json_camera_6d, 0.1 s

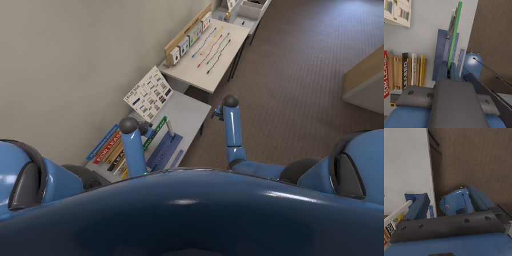R 184 -60 843, -2 30 95, 94 32 -8, 94. L -224 28 746, 16 17 97, 88 43 -22, 9. Base. Camera 1049, 0 -43 -90
{"right": {"position": [0.184, -0.060, 0.843], "rotation": [0.330, -0.899, 0.288, 0.944, 0.321, -0.080], "gripper": 0.094}, "left": {"position": [-0.224, 0.028, 0.746], "rotation": [0.453, -0.888, 0.081, 0.877, 0.428, -0.216], "gripper": 0.009}, "base": [0.000, 0.000, 0.000]}

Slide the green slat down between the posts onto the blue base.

{"right": {"position": [0.184, -0.061, 0.843], "rotation": [0.330, -0.899, 0.288, 0.944, 0.321, -0.080], "gripper": 0.094}, "left": {"position": [-0.224, 0.030, 0.751], "rotation": [0.454, -0.887, 0.081, 0.877, 0.429, -0.215], "gripper": 0.000}, "base": [0.000, 0.000, 0.000]}
